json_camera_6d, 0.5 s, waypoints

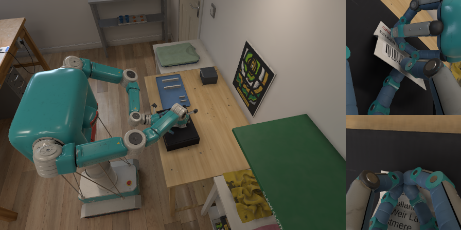R 66 36 1217, 17 25 95, -42 89 -16, 2, tips 0 -8 122, 8 0 122, 0 8 122, -7 0 122. L -15 39 1180, 93 7 36, 32 -66 -68, 0, tips 0 5 122, 85 0 118, 0 -4 122, -85 0 118. Base. Camera 1058, 0 -62 -78
{"right": {"position": [0.066, 0.036, 1.217], "rotation": [0.890, 0.375, -0.260, -0.422, 0.893, -0.158], "gripper": 0.002, "thumb": [0.000, -0.008, 0.122], "index": [0.008, 0.000, 0.122], "middle": [0.000, 0.008, 0.122], "ring": [-0.007, 0.000, 0.122]}, "left": {"position": [-0.015, 0.039, 1.180], "rotation": [-0.193, -0.743, 0.640, 0.317, -0.665, -0.676], "gripper": 0.000, "thumb": [0.000, 0.005, 0.122], "index": [0.085, 0.000, 0.118], "middle": [0.000, -0.004, 0.122], "ring": [-0.085, 0.000, 0.118]}, "base": [0.000, 0.000, 0.000]}

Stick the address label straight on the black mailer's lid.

{"right": {"position": [0.066, 0.039, 1.221], "rotation": [0.890, 0.374, -0.260, -0.422, 0.893, -0.158], "gripper": 0.000, "thumb": [0.000, -0.006, 0.121], "index": [0.006, 0.000, 0.120], "middle": [0.000, 0.006, 0.121], "ring": [-0.003, 0.000, 0.120]}, "left": {"position": [-0.014, 0.039, 1.180], "rotation": [-0.193, -0.743, 0.641, 0.316, -0.665, -0.676], "gripper": 0.000, "thumb": [0.000, -0.004, 0.117], "index": [0.085, 0.000, 0.118], "middle": [0.000, 0.009, 0.113], "ring": [-0.085, 0.000, 0.118]}, "base": [0.000, 0.000, 0.000]}
